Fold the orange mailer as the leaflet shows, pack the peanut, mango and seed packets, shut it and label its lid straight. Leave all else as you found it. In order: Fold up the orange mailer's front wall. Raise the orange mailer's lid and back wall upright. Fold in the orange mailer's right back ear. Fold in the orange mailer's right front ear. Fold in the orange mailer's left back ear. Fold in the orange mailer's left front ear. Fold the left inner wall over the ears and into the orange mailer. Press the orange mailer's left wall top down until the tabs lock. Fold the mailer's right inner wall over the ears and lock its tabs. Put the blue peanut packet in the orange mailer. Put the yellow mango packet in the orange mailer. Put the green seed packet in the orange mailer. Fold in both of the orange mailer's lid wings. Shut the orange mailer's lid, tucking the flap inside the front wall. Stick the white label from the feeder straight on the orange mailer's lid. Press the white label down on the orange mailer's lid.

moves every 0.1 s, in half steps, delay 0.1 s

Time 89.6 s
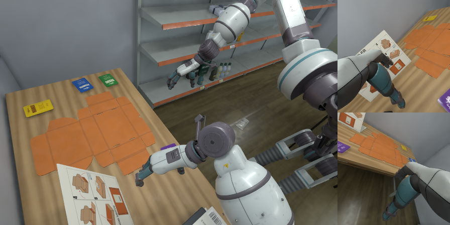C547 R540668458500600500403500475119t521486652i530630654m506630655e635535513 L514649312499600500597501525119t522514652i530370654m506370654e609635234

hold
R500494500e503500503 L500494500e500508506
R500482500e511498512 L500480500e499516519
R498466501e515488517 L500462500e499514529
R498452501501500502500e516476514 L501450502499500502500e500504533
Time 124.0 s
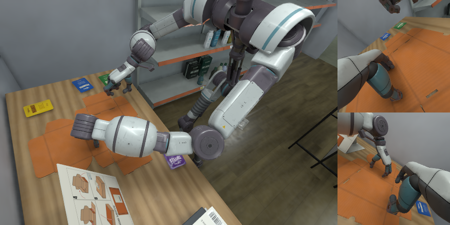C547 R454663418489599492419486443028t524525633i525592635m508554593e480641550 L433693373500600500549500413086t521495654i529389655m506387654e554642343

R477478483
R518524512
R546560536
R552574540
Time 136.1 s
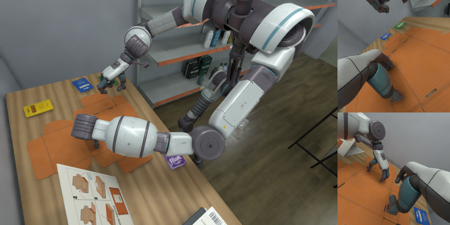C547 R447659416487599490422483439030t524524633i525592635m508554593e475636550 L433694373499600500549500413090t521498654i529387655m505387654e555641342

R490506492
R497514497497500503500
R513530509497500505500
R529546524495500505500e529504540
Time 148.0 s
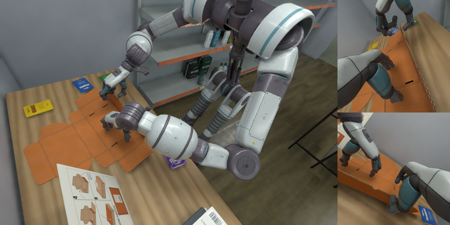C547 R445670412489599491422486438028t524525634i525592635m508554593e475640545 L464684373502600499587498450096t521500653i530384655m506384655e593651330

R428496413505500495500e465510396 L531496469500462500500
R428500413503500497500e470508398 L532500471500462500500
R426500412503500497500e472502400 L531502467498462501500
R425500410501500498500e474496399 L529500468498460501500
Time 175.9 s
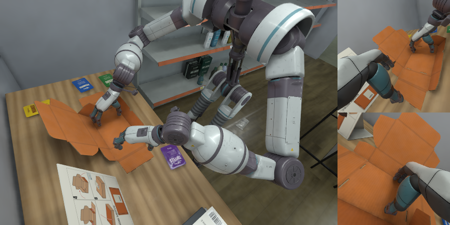C547 R445692401502600501423502436094t521501653i530615655m505616655e470639533 L487664346490599514599510500099t521502653i530382654m506383655e627648323

R502512499 L468530481511492493500t500497500i500502500m500502500
R502524499 L435562463524482488500i500504501m500501500
R502532499 L416578456529478484500t501500500i500502500
R499528498 L419576459527478485500t500499500i500502500m500501500
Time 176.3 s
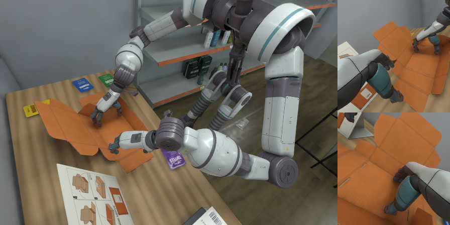C547 R446695401502600502423502436094t521501653i530615655m505615654e471641533 L479672342495597524600503509095t521500653i530385655m506384655e616652327

R502524501 L436570477519480487500t500495501i500504500m500502500
R503522503501498498500i500501500m501503501 L458566496512486491500t500499500i500499500m500501500
L481554515507492496500
Rm501503502 L499540527
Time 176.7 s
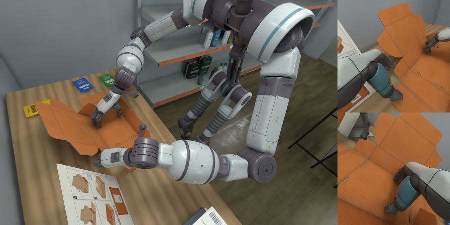C547 R446695401500600500423500436093t522501653i530615655m505614653e472641534 L468685339500593536598493519091t521497654i530387655m506385655e606655331

Rt499499500 L521518532497502505500
Rm501504502 L534498528496506509500
L540490521493516514500
Rm501505502 L537490517490526517500
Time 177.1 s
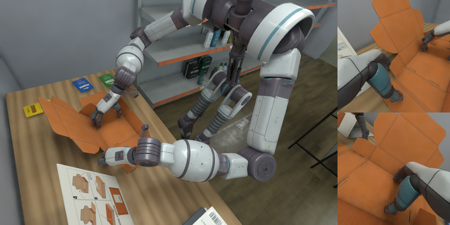C547 R445695401500600500423500436093t522501653i530615655m505613654e472641534 L473689346497593536598497517094t521499653i530384655m506385655e615658333

Rm501505502 L529490515486530518500i500501500
Rm501506502 L522488519483530515500
L515488525480530511500
L509490527480530509500
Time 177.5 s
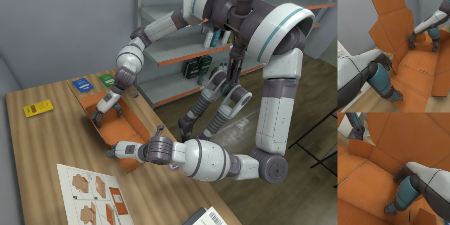C547 R445695401499600500423499436093t522501654i530615655m506613654e472641534 L479686349492596525599510495094t521499653i529384654m506385655e622655330

Rt498498500m501507502 L500492533478532510500i501501500
Rt498498499 L491492535477532508500
Rm501508501 L480494536479532506500
L471498532480532503500
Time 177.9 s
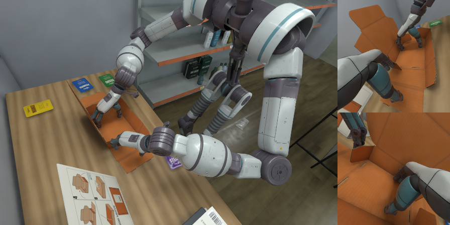C547 R446695401499600500423499436094t521500653i530615655m506614654e472641534 L480685355489599512596514474094t521499653i530385654m506385655e621654329

L461502527482534501500
L454504522485534500500
Rm502508501 L446508516489534499500
L442514509493532498500
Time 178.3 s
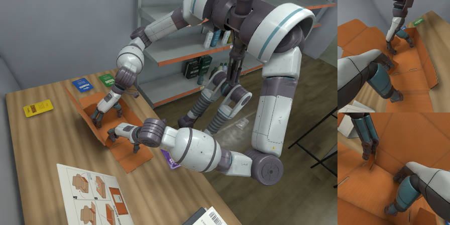C547 R446695401499600500423499436094t521500653i530615655m506614654e472641534 L473684361489599501586510450093t521499653i530385654m506386655e609652327

L441518505495522497500m500498500
Rm501509502 L453518502497510497500
Rt500500501 L499502498500496500500
L551484491505484503500
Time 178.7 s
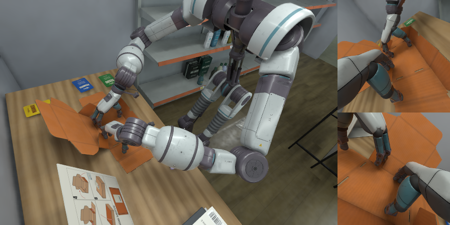C547 R446695401499600500423499436095t521500653i530615655m506614654e472641534 L462687363491600499577506436093t521499653i530385654m506385655e595650329

L580474490505480503500
Rm500511501 L582470489501484502500
L585462492494502500500m500501500
Rt501500500i500499500m500502500 L590456495487522497500
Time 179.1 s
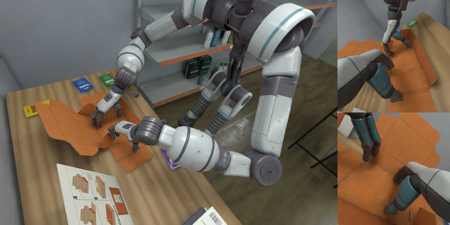C547 R446695401499600500423499436094t521501654i530615655m506615655e472641534 L478681361489599498583508445094t521499653i530385654m506384655e615648324

Rt501504500i500496500m500499500 L596458502482530494500
Rt501506500m500498500 L601470513482526494500
Rm500499501 L601490532482518494500
Rt501505501m500500501 L601510546482510494500
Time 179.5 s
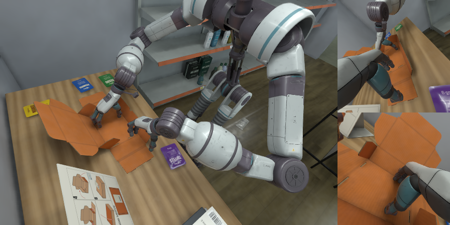C547 R445695401500600500423500436092t521501653i530613655m505613654e471641534 L499673362489599487572499431094t521499653i530385654m506385655e629639317

Ri500499500m500501501 L598522553482504494500
Rt500502500i500500501 L590524553483502496500
L564528541487500497500
Rt500501500i500501500 L531532525491500496500
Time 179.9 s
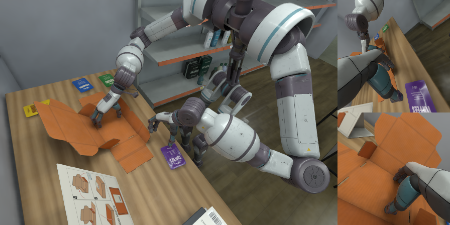C547 R446695401500600500423500436092t521502653i530613655m505614654e472641534 L519677372490596474570488430094t521499653i530385654m506385655e641638318

Rm501501501 L493542506495500497500
Rt501500500 L468550496
L462544489
L466530488
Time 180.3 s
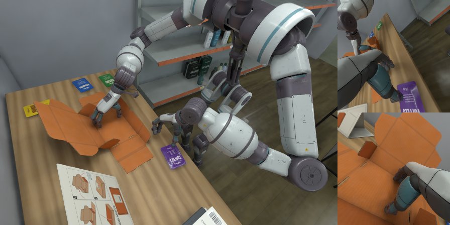C547 R445695401500600500423500436092t521501653i530613655m505614654e472641534 L518686373492595471570485430094t521499653i530385654m506385655e639642321

L468508479502500501500
L467492467505500503500
L456482460509500502500
L448484458514500498500
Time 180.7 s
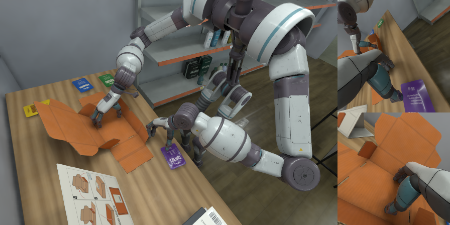C547 R445695401500600500423500436092t521501653i530614655m505614654e471641534 L512688370491596472570486430094t521499653i530385654m506385655e636643320

Ri500501500 L437488465522498498500
L432492476527498499500m499499500
Rt500499500 L430500493529498499500
L432506507531498498500
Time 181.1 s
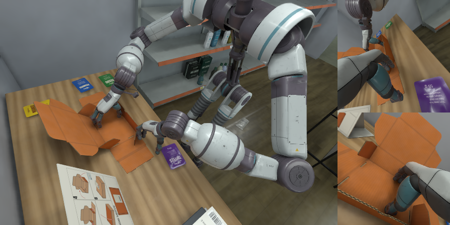C547 R445695401500600500423500436092t521501653i530614655m505614654e472641534 L500685364492599486570496429093t521499653i530385654m507386655e627642319

L436508523528500495500
L445510535522500490500m499498499
L457510550513500488500
L472510559506500490500i499499500
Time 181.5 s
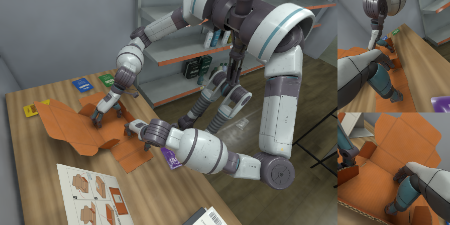C547 R445695401500600500423500436092t521501653i530613655m505614654e472641534 L487686369496600506570507429093t521499653i530386654m506384655e614647323

L486512559498500492500i499498500m501501500
L497514552
L500510531498500499500i500498500
L501506510
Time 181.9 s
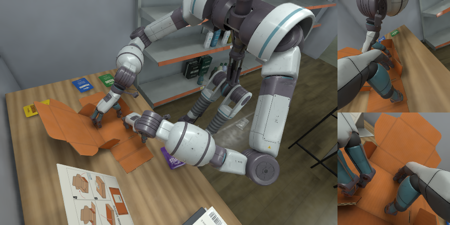C547 R445695401500600500423499436092t521501653i530613655m505613654e472641534 L484688382502600507571504429094t521499653i529385655m506384654e606652328

Li501499500
hold
hold
hold
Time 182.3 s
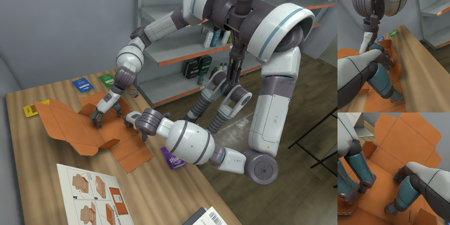C547 R445695401500600500423500436092t521501653i530613655m505614654e472641534 L484688383502600507571503429094t521499653i530384655m506385654e606652328

hold
L497504497
Li500501500
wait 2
L498494469502500501500
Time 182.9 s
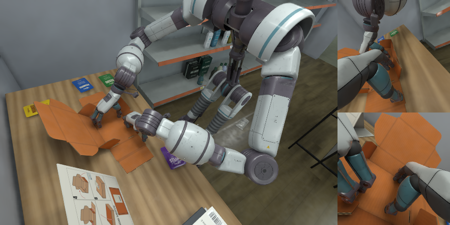C547 R445695401500600500423500436092t521501653i530613655m505614654e472641534 L484689382502600507571503429094t521499653i530384655m506385654e606652328

L501486440503500505500
L509482430502500508500
L517478444502500508500
L517458461500500506500
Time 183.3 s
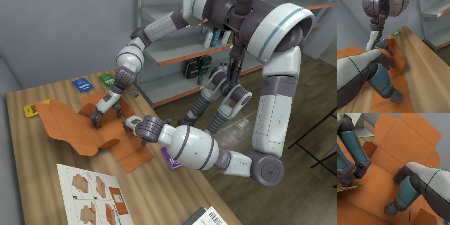C547 R445695401500600500423499436092t521501653i530613655m505613654e472641534 L485686373499600508570507429094t521499653i530385655m506385654e610649324

R502518501 L514438474497500505500
R502498501 L513424480497500503500
R502478501 L513424480499500502500
R502474499i500501500 L509452487
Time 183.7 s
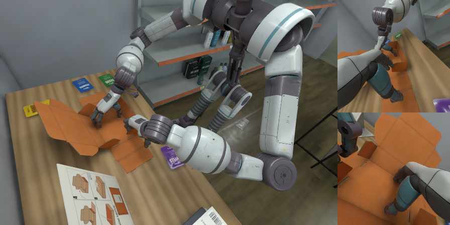C547 R446695401500600500423500436093t521501653i530614655m506615654e471641534 L488674366494600507570509429094t521499653i530385655m506385654e615643319

L505484497500500500500
hold
R498502501
hold
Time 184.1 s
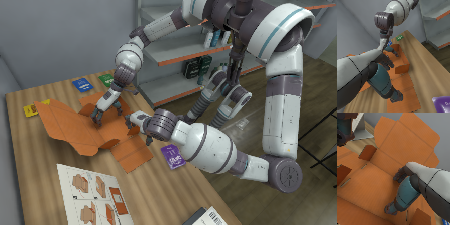C547 R446691401501600501424502436094t521501653i530615655m506615655e470640534 L490667365493600507570509429094t521499653i530385655m506385654e616641317

hold
hold
hold
R500504500
hold
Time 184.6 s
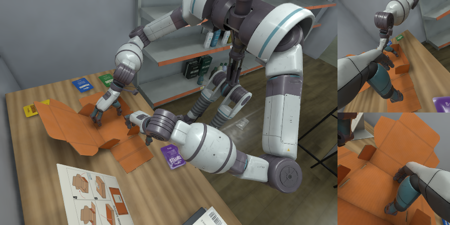C547 R446691401502600501424502436094t521501653i530615655m506615655e470640534 L490667365494600507570509429094t521499653i530385655m506385654e616641317

hold
hold
R502480501t500504500i500498500m500497500 L505492488511502510500t500497500i500504500m500504500
R503460503t500507500i500494500m500493500e488482501 L508482475522504519500t500494500i500507500m500507500
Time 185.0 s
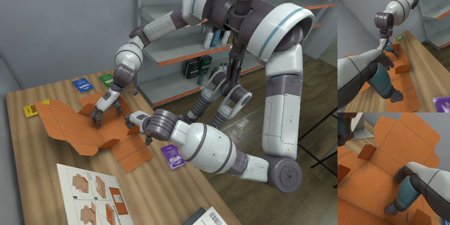C547 R446692401502600501424502436094t521501653i530615655m506615655e470640534 L489667365494600507570509429094t521499653i530385655m506385654e616641317

R501448504t500510500i500491500m500490500e484478500 L512478468524504523500t500491500i500510500m500510500
R503450503t500511500i500490500m500490500e485482500 L512482468524506523500t500490500i500505500m500505500
R503454503t500511500i500490500m500490500e487484499 L510484468527506524500t500497500i500505500m500505500
R502454506t500510500i500489500m500489500 L508486467527506524500t500497500i500504500m500504500
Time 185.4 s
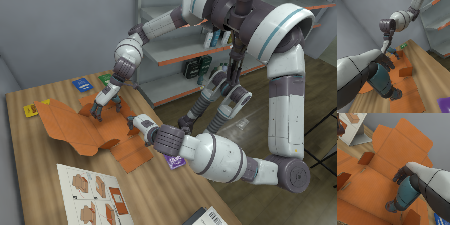C547 R446681402501600501423502436071t521513653i530604655m506604655e467635534 L491662359478594525563534430075t521489653i530394655m506394654e628643319

R507460513t500509500i500489500m500489500 L511498462526504522500t500499500i500502500m500501500
R516470521t500509500i500489500m500494500 L515514461524504521500t500491500i500505500m500502500
R524484527501500502500t500508500i500495500m500495500 L520540464517504516500t500499500i500501500
R526496530t500502500i500496500m500496500 L521562468511502510500t500498500i500503500
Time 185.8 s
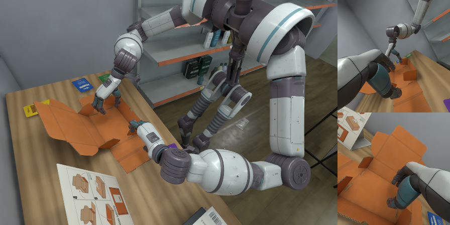C547 R448673404501600501424502436049t521523653i530592655m506592655e466633536 L493661353466585541555553436069t521486654i530398655m506396654e632647324

R526504530500500500500t500502500 L522578474t500503500i500499500
R525504531t500502499i500496499m500498499 L519578477
R526508530498500501500t500501500i500499500m500499500 L511552487i500498500
R525508531t500501500i500501500 L505520495
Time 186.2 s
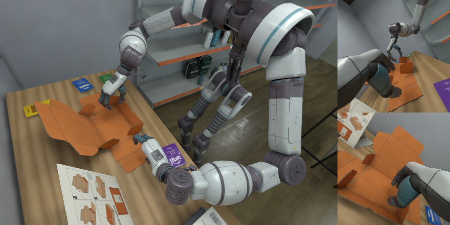C547 R454673411500600500423500436039t521528653i530587654m506588654e469632545 L497677346462581545552559438067t521486654i530399655m506398654e636653330

R525506531
R526506530500500500500e508488531
R525508531
R526508530500500500500 L500500500
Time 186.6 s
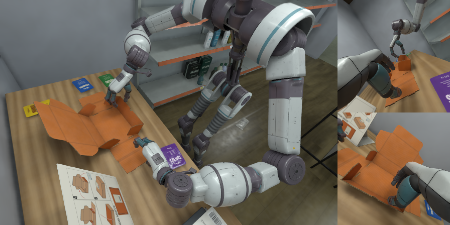C547 R459674418499600499423499436040t521528653i530588655m506588655e472630552 L497678346462581545552559438068t521486654i530398655m506398654e636653330

R526508530
R524504529
R515504519500500500500
hold
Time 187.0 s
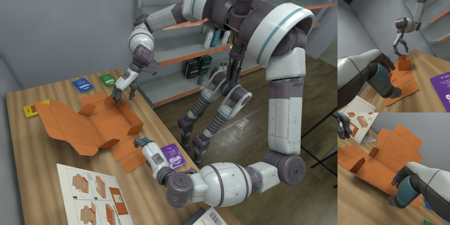C547 R464676423499600499423499436040t521528653i530588655m506588655e474629556 L497678346463581545552559438068t521486654i530398655m506398654e636653330

R500502500500500500500
hold
hold
hold
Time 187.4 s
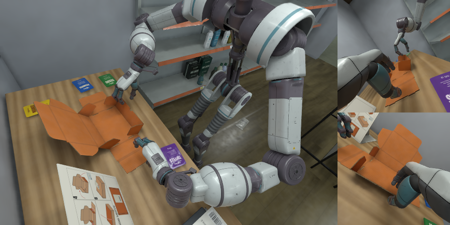C547 R465676424499600499423498436040t521528653i530588655m506588655e474629557 L497678346463581545552559438068t521486654i530398655m506398654e636653330

L500498500
R500498500 L500498500
L500498500
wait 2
Le505486486
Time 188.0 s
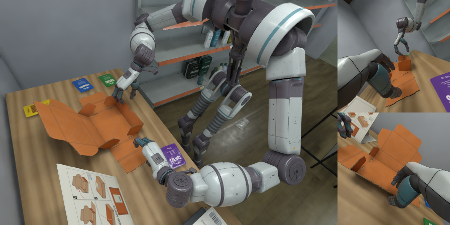C547 R465676424499600499423498436040t521528653i530588655m506588655e474629557 L497678346463581545552559438068t521486654i530398655m506398654e636653330

Le510466466
Le511452456
Le509448456
Le508448459
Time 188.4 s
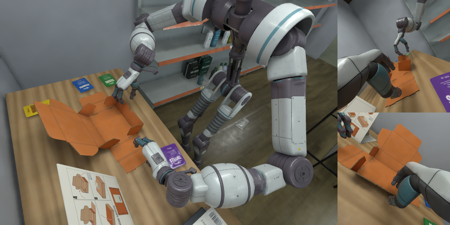C547 R465676424499600499423498436040t521528653i530588655m506588655e474629557 L497678346463581545552558438068t521486654i530398655m506398654e638644322

Le505450462
Le503452464
R500500500
L502500499
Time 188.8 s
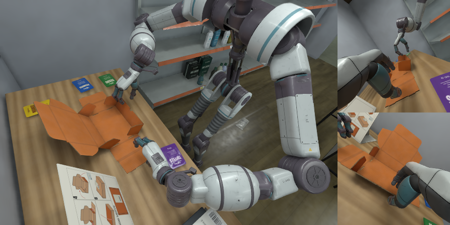C547 R465676424499600499423498436040t521528653i530588655m506588655e474629557 L497678346463581545552558438068t521486654i530398655m506398654e638636316

hold
hold
hold
R495522497i500499500m500499500 L499506502e498498499
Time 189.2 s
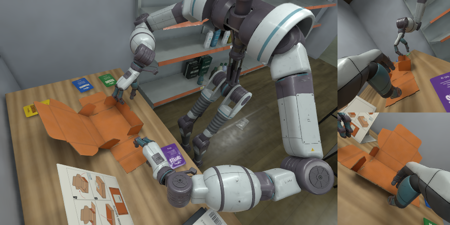C547 R465676424499600499423498436040t521528653i530588655m506588655e474629557 L497678346463581545552558438068t521486654i530398655m506398654e638635315

R492542492t500504500i500496500m500495500 L499508502
R490554492i500495500m500494500 L498510501
R490548492t500504500i500495500m500494500 L498508501
R490530492t500504500i500495500m500494500e501506496 L500508500
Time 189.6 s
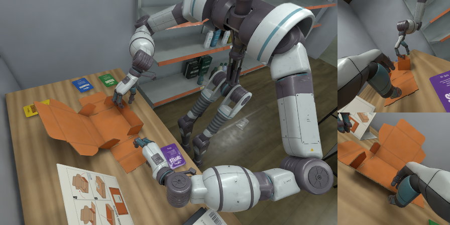C547 R463684423499600499423499436032t522531653i530584655m506583655e476631557 L497679346463581545552558438068t521486654i530398655m506398654e638635315

R492510492i500495500m500494500 L500508500
R492500494t500504500i500495500m500494500 L500508500
R495500495t500504500i500495500m500494500 L500508500
R492500494t500504500i500495500m500494500 L500508500
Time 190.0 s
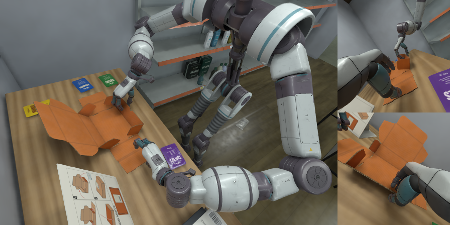C547 R461687421499600499423499436019t522536653i530577655m506574655e476632555 L497681346463581545552558438068t521486654i530398655m506398654e638636316

R492500494t500504500i500494500m500494500 L499508502
R492500494t500504500i500494500m500494500 L499508502
R492498494t500505500i500494500m500494500 L500508500
R492500492t500499500i500494500 L500508500
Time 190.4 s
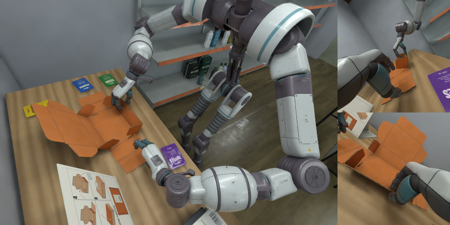C547 R460687420499600499423499436009t522540653i530571655m506568655e475633554 L497683347463581545552558438068t521486654i530398655m506398654e637637316

R492500492t499500500m500499499 L500508500
R492500494t501511497i500494497m500496497 L500508500
R493500496t502522493i500489494m500494496 L500508500
Rt503527490i499485493m500491496 L500508500
